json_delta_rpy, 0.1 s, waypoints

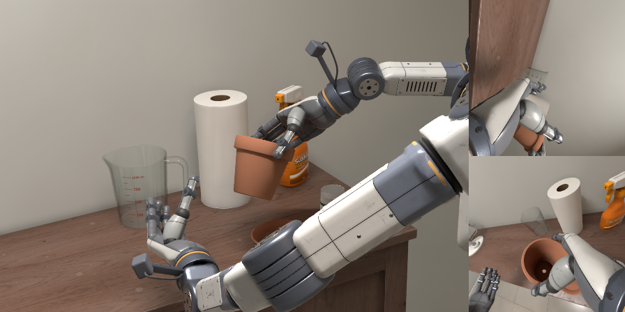R 460 -268 999, 47 69 -55, 67 -68 -29, 96, tips 15 -8 123, 22 116 118, 3 109 124, -13 104 121, -28 103 103. L 551 -50 1002, 17 -76 62, -77 29 56, 96, tips 15 13 123, 21 -105 125, 4 -107 125, -12 -107 121, -28 -104 102. Camera 58 988 1534, 32 -87 -38, -94 -32 -5

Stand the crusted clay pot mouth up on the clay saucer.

{"right": {"position": {"x": -11.7, "y": -4.6, "z": -12.8}, "rotation": {"roll": -12.2, "pitch": 3.1, "yaw": 0.3}, "grip": 0.93, "thumb": {"thumb_x": -1.5, "thumb_y": 28.1, "thumb_z": 1.0}, "index": {"index_x": -4.5, "index_y": -31.4, "index_z": 8.0}, "middle": {"middle_x": 3.7, "middle_y": -24.0, "middle_z": 1.9}, "ring": {"ring_x": 0.3, "ring_y": -3.2, "ring_z": 1.0}, "little": {"little_x": 0.1, "little_y": 0.0, "little_z": 0.0}}, "left": {"position": {"x": 0.1, "y": 0.0, "z": 0.1}, "rotation": {"roll": 0.4, "pitch": 0.1, "yaw": 0.1}, "thumb": {"thumb_x": 0.2, "thumb_y": 0.5, "thumb_z": -0.3}, "index": {"index_x": 0.0, "index_y": -1.7, "index_z": 0.1}, "middle": {"middle_x": -0.2, "middle_y": -0.2, "middle_z": 0.1}, "ring": {"ring_x": 0.3, "ring_y": -0.4, "ring_z": -0.1}, "little": {"little_x": 0.0, "little_y": -0.3, "little_z": 0.1}}}
